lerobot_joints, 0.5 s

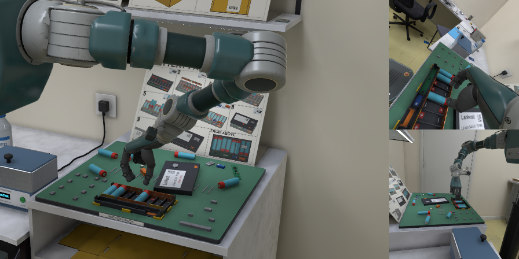R joints 79 63 -120 115 99 -26 -51, 369 -135 69, 1 2 -100, 10 100 2, 30, tips 15 25 125, 23 69 126, 6 70 126, -10 40 66, -21 40 59. Torso joints 836. Base. Camera -780 -726 677, 88 34 -34, 37 -93 4
{"j1.pos": 78.6, "j2.pos": 63.4, "j3.pos": -119.5, "j4.pos": 115.1, "j5.pos": 98.9, "j6.pos": -25.7, "j7.pos": -50.6, "grip.pos": 31, "thumb_x.pos": 14.8, "thumb_y.pos": 24.6, "thumb_z.pos": 124.6, "index_x.pos": 23.4, "index_y.pos": 69.3, "index_z.pos": 125.7, "middle_x.pos": 6.4, "middle_y.pos": 69.8, "middle_z.pos": 125.7, "ring_x.pos": -9.7, "ring_y.pos": 40.2, "ring_z.pos": 66.0, "little_x.pos": -21.5, "little_y.pos": 39.6, "little_z.pos": 59.5, "t1.pos": 835.5, "forward.pos": 0.0, "left.pos": 0.0, "turn_left.pos": 0.0}

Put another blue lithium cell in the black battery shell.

{"j1.pos": 65.1, "j2.pos": 56.2, "j3.pos": -102.0, "j4.pos": 115.4, "j5.pos": 53.0, "j6.pos": -30.7, "j7.pos": 12.5, "grip.pos": 31, "thumb_x.pos": 15.0, "thumb_y.pos": 25.3, "thumb_z.pos": 124.7, "index_x.pos": 23.2, "index_y.pos": 68.9, "index_z.pos": 125.6, "middle_x.pos": 6.3, "middle_y.pos": 69.9, "middle_z.pos": 125.7, "ring_x.pos": -9.7, "ring_y.pos": 40.2, "ring_z.pos": 65.5, "little_x.pos": -21.4, "little_y.pos": 39.4, "little_z.pos": 58.7, "t1.pos": 834.6, "forward.pos": -0.1, "left.pos": -0.1, "turn_left.pos": 0.0}
